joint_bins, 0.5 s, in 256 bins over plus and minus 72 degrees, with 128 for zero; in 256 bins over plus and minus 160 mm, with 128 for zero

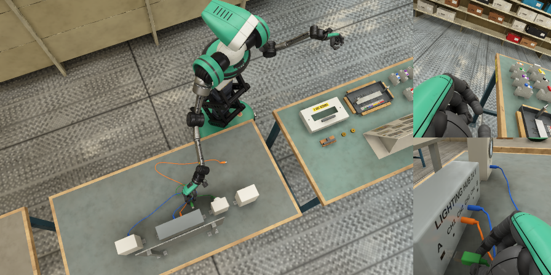R joints 19 36 26 65 -19 -60 103, 444 -765 52, 52 -34 -79, -45 -89 9, 2, tips 15 35 124, 16 60 126, 7 45 63, -10 43 56, -22 42 51. L joints 10 22 42 120 8 -75 73, 443 590 254, 82 1 -58, 0 -100 -2, 6, tips 18 -32 106, 18 -62 108, 6 -43 74, -10 -40 66, -22 -39 60. Torso joints 324. Base. Camera 755 -925 1948, -27 25 -93, 71 71 -1

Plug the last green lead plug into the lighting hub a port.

129 128 127 127 127 128 128 0 128 128 128 128 128 128 128 128 128 128 128 128 128 128 128 128 128 128 128 128 128 128 17 128 128 128 128 128 128 128 128 128 128 128 128 128 128 128 128 128 128 128
